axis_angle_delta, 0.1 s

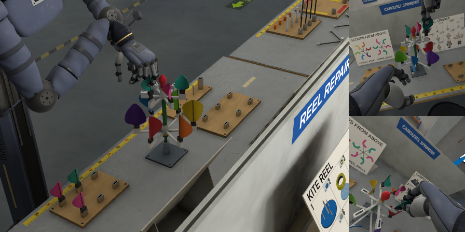R 423 33 328, 7 -1 -100, 95 -32 7, 0, tips 15 43 124, 23 52 126, 6 53 125, -10 42 56, -22 42 51. L 258 218 209, -4 -42 -91, -100 9 0, 33, tips 15 -23 125, 23 -70 125, 6 -71 125, -10 -41 66, -22 -39 60. Base. Camera 983 -1290 1139, -29 78 -55, 95 31 -5

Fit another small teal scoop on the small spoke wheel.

right position: 0.0 -0.1 -0.7; rotation: 0.72 0.08 -0.69 1.1; gripper: 0.0; thumb: 0.3 1.7 -0.6; index: -0.2 -1.0 -0.4; middle: 0.0 -0.7 -0.3; ring: 0.0 0.0 0.0; little: 0.1 0.0 0.0
left position: 0.0 0.0 0.0; thumb: 0.0 0.0 0.0; middle: 0.0 0.0 0.1; ring: 0.0 0.0 0.0; little: 0.0 0.0 0.0
base: 0.0 0.0 0.0
